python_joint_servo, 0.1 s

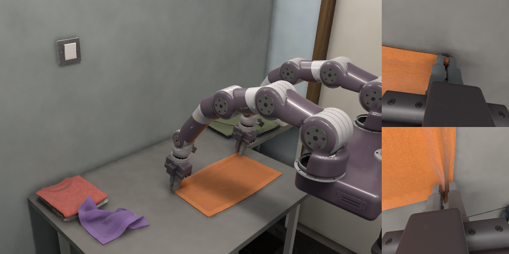R joints 3 77 14 56 0 24 -92, 594 -214 806, 17 -1 -98, 98 -2 17, 14. L joints -1 75 21 46 -2 28 92, 604 183 807, 18 1 -98, 98 -2 18, 8. Torso joints 808. Base. Camera -297 1094 1667, 61 -67 -43, -73 -68 2
right.servo_j([0.048, 1.337, 0.237, 0.974, 0.003, 0.416, -1.606])
right.gripper.move(0.014)
left.servo_j([-0.018, 1.312, 0.368, 0.796, -0.039, 0.483, 1.607])
left.gripper.move(0.008)
torso.move(0.808)
base.move(0.000, 0.000, 0.000)

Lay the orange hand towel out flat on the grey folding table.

right.servo_j([0.047, 1.354, 0.226, 0.955, 0.002, 0.431, -1.603])
right.gripper.move(0.019)
left.servo_j([-0.019, 1.333, 0.349, 0.775, -0.038, 0.503, 1.607])
left.gripper.move(0.019)
